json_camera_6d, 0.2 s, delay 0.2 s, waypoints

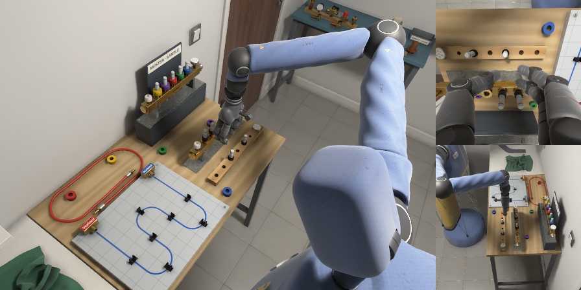R 39 -42 1316, -9 66 75, -61 56 -56, 32, tips 0 -28 176, 15 27 178, -15 26 177. Camera 1118, 9 -66 -75
{"arm": {"position": [0.039, -0.042, 1.316], "rotation": [0.787, 0.505, -0.354, -0.610, 0.556, -0.564], "gripper": 0.032, "thumb": [0.000, -0.028, 0.176], "index": [0.015, 0.027, 0.178], "middle": [-0.015, 0.026, 0.177]}}

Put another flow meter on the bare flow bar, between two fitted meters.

{"arm": {"position": [0.057, -0.024, 1.329], "rotation": [0.992, -0.010, 0.126, 0.091, 0.753, -0.652], "gripper": 0.031, "thumb": [0.000, -0.028, 0.176], "index": [0.015, 0.027, 0.178], "middle": [-0.015, 0.026, 0.178]}}
